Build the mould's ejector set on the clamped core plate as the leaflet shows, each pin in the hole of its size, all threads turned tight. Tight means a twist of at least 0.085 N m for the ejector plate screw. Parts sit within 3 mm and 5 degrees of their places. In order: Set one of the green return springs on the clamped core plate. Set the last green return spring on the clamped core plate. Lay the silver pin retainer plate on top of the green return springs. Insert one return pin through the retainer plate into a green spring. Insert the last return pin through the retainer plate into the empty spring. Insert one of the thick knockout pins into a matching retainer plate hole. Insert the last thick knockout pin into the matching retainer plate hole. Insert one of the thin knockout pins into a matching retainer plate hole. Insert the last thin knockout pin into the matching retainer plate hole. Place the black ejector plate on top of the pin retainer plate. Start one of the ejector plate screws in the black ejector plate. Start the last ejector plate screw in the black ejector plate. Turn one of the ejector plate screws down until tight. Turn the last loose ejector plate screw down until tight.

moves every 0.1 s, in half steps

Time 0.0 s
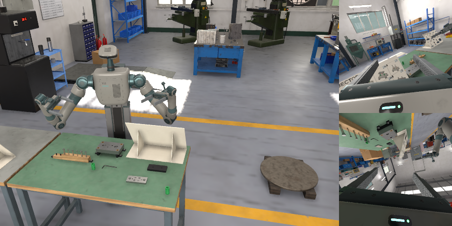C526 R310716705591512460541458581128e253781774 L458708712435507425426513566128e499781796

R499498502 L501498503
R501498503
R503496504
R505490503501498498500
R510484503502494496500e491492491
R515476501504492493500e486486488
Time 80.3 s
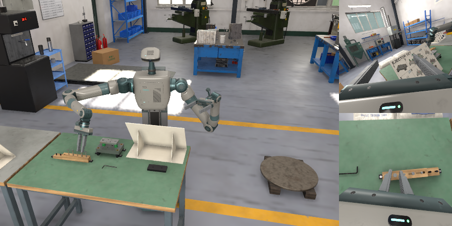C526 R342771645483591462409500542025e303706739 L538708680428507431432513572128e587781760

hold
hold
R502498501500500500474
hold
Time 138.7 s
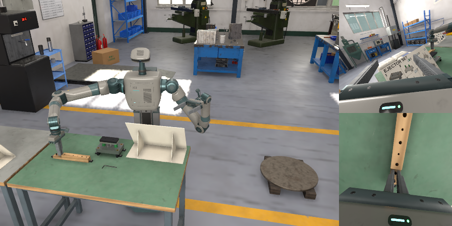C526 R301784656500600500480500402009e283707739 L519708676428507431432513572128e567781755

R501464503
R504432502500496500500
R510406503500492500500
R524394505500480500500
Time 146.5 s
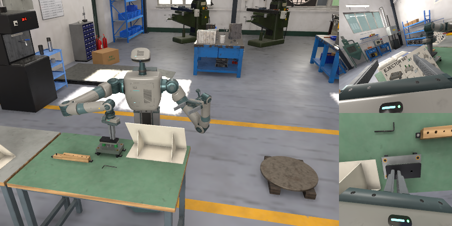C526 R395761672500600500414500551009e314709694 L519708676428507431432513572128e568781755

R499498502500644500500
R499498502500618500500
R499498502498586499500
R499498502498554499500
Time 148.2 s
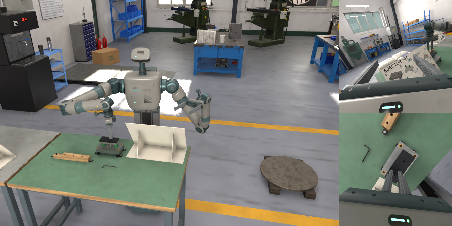C526 R391758671500600500474500597017e312708695 L519708676428507431432513572128e568781755

R400498490500452500500
R378508488500442500500e423490586
R366512486500434500503
R358514484497430501500
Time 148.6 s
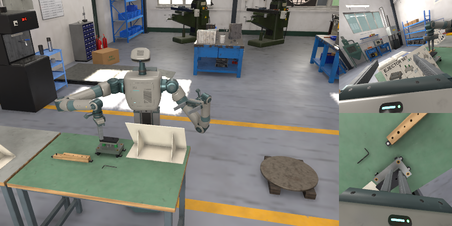C526 R372759669501600500445500583020e300707708 L519708676428507431432513572128e567781755

R356516483497428501500
R354516482499428502500
R354516482499428502500
R354516482499428502500
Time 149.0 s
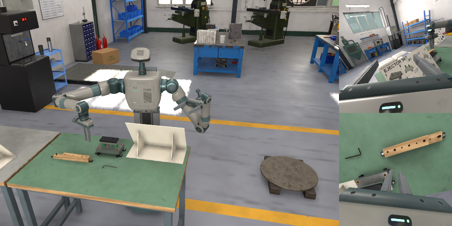C526 R348762665501600500416501555020e290706724 L519708676428507431432513572128e567781756

R353516484499428502500
R355516485499428502500
R354516482499428502500
R356516483499428502500
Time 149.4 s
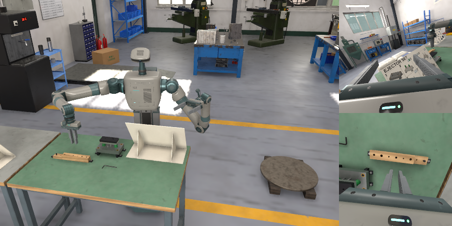C526 R325765662501600501402501517020e284705735 L519708676428507431432513572128e567781756

R356518483497428501503e486486538
R360520485496428503500
R367528484496432503500
R387544488498442504500
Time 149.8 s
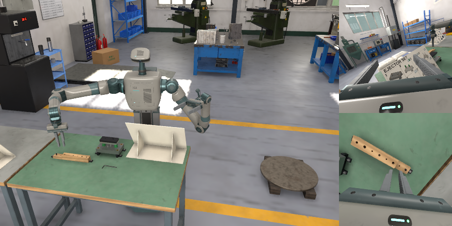C526 R302769659501600500402501479023e282703741 L519708676428507431432513572128e568781755

R413560490499456502500
R445562494499472502500
R472554497
R489534499
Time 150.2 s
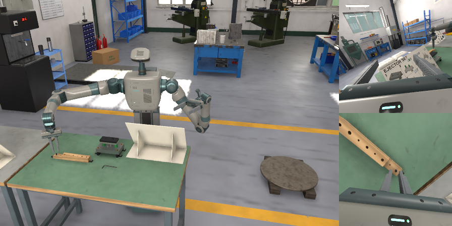C526 R293779658501600500407501464023e282705742 L518708676428507431432513572128e568781755

R497516501
R502504501499498502500
R502500501
hold
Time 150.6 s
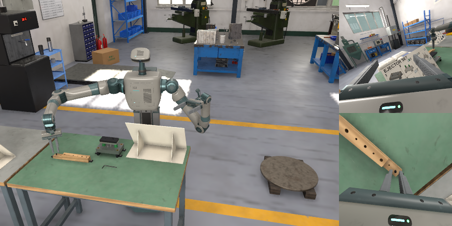C526 R292780657500600500407500463023e282706742 L519708676428507431432513572128e568781755

hold
R502506501500500500496
R504514502
R503518504
R503518504
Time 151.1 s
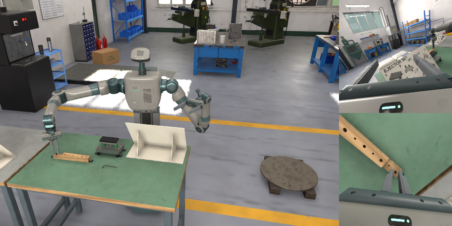C526 R293782658500600500407500463019e282707741 L519708676428507431432513572128e568781755

R502512501
R502508501
hold
hold
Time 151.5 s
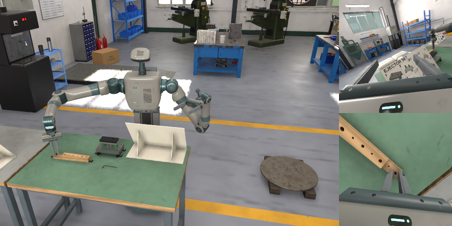C526 R293784657500600500407500463019e282707741 L519708676428507431432513572128e568781755

hold
R501498503499500502481
hold
hold
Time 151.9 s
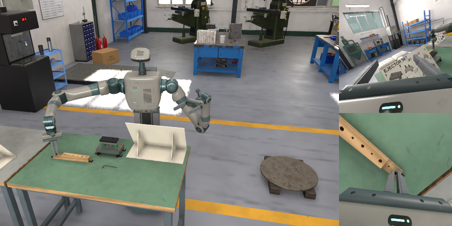C526 R293785657500600500407500463009e282707742 L519708676428507431432513572128e568781755

hold
hold
R502498501
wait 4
R504498502
hold
hold
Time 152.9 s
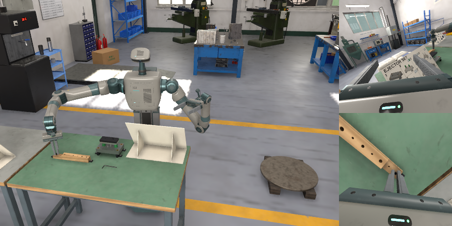C526 R293785657500600500407500463009e282707741 L519708676428507431432513572128e568781755

R502498501
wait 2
R502484501
R502468501
R505442503500496500500
R512426504500488500500
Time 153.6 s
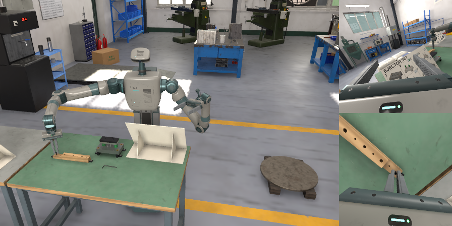C526 R293782657500600500407500462009e282706742 L518708676428507431432513572128e568781755

R523422507500474500500
R538430510500456500500
R555448512500436500500
R569464515500418500500
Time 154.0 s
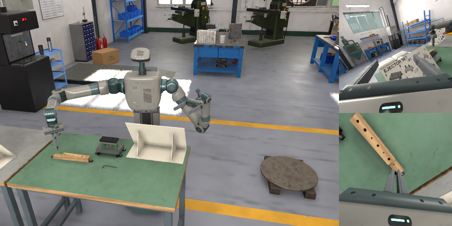C526 R298770658500600499418499443009e282704742 L519708676428507431432513572128e568781755

R583474517500400500500e502492492
R596476519500388500500e504494488
R604476521503378499500e505494480
R607478523503374499500
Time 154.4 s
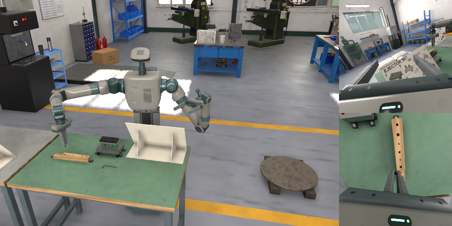C526 R312766661500600499464499407009e282703741 L519708676428507431432513572128e567781756

R607478523502372501500
R607476523500370500500
R607476523500370500500
R606478525501370498500
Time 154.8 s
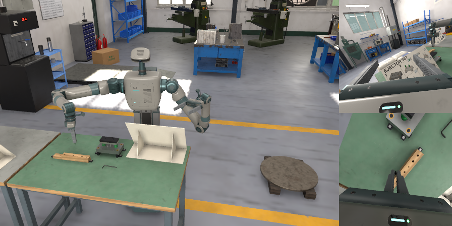C526 R330762665499600500535500406009e284703736 L519708676428507431432513572128e567781756

R607478523501370498500
R607478523501370498500e523498446
R607476523500370500500
R607476523500370500500
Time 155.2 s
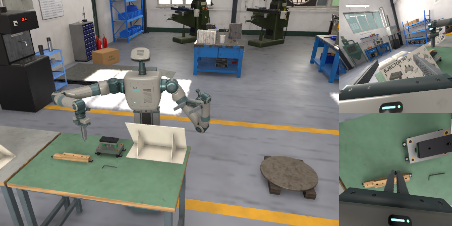C526 R347759668500600500589500454009e288703728 L519708676428507431432513572128e567781756

R607476523500372500500
R607478523500372500500
R601478522500378500500
R595480521500386500500e544498430
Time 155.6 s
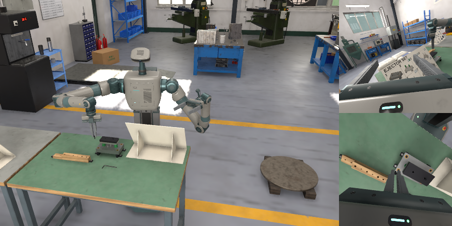C526 R364755672500600500597500524009e294703716 L519708676428507431432513572128e567781756

R582482519500400500500e540494439
R571488518501414498500
R557494515501430498500
R544502511501446498500
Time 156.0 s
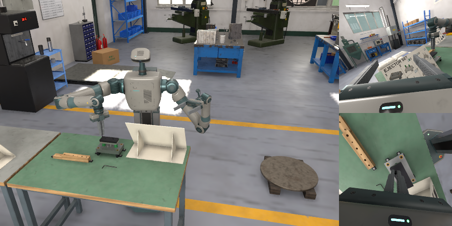C526 R376753674500600500572500569009e300703708 L519708676428507431432513572128e568781755

R528510507500464500500
R518516505500478500500
R507514504
hold
